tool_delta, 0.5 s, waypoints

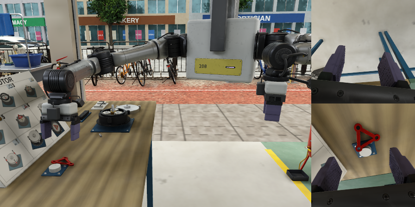R -307 301 700, -3 99 -16, 99 1 -14, 85. L 349 230 683, 0 100 0, -36 0 -93, 60. Base. Camera 399, 0 27 96, 100 1 0

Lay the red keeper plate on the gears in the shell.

R502508542517487571500 L500500500 B500500500
